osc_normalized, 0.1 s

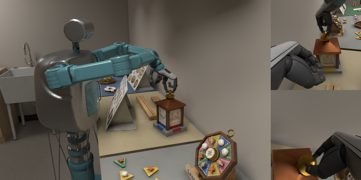R 593 39 248, 0 0 -100, 98 -22 0, 10, tips 16 29 125, 15 64 125, 6 45 69. L 486 223 252, -25 -43 -87, -87 50 0, 15, tips 15 -32 124, 21 -62 125, 4 -62 125. Base. Camera 566 -1136 648, -14 94 -32, 99 14 -4

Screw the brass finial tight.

[0.000, 0.000, 0.000, 0.000, 0.000, 0.000, 0.66, 0.000, 0.000, 0.000, 0.010, 0.003, 0.000, 0.000, 0.000, 0.000, 0.000, 0.000, 0.000, 0.000, 0.000, 0.000, 0.68, 0.000, 0.000, 0.000, 0.000, 0.000, 0.000, 0.000, 0.000, 0.000, 0.000, 0.000, 0.000]
